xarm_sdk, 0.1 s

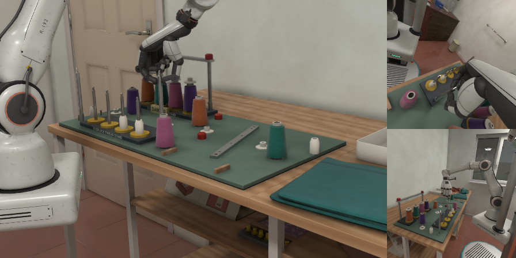R 423 325 168, -1 0 -100, -88 47 1, 2, tips 25 50 155, 26 83 157, 9 62 105, -14 57 94, -31 55 84. Base. Camera 281 -1173 466, 15 95 -28, 99 -17 -3
arm.set_servo_cartesian([423.0, 325.4, 168.1, 179.7, -0.3, -118.3])
arm.set_gripper_position(11)
arm.move_thumb(24.6, 49.7, 155.0)
arm.move_index(25.6, 83.2, 156.5)
arm.move_middle(8.8, 62.1, 105.1)
arm.move_ring(-14.0, 57.2, 93.8)
arm.move_little(-30.7, 55.1, 84.3)
base.move(0.0, 0.0, 0.0)

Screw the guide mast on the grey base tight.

arm.set_servo_cartesian([423.2, 325.4, 168.1, 180.1, -0.2, -122.8])
arm.set_gripper_position(0)
arm.move_thumb(24.6, 49.7, 154.0)
arm.move_index(25.6, 83.3, 155.5)
arm.move_middle(8.7, 62.3, 104.9)
arm.move_ring(-14.0, 57.3, 93.8)
arm.move_little(-30.4, 55.0, 84.3)
base.move(0.0, 0.1, 0.0)
